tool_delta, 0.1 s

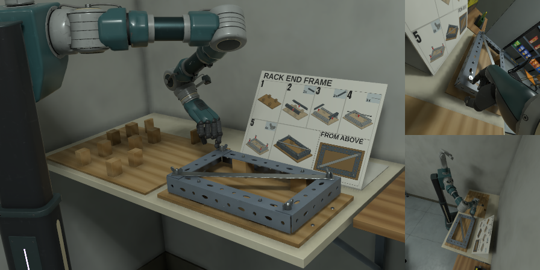R -17 551 1453, 1 100 -1, 69 -1 -72, 22, tips 15 22 124, 14 76 125, 6 43 74, -9 40 66, -21 39 59. Base. Camera 633, -3 34 94, 100 7 0

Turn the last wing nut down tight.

R524507500500500500497t500499500i501493500m500500499r500500500l500500500 B500500500
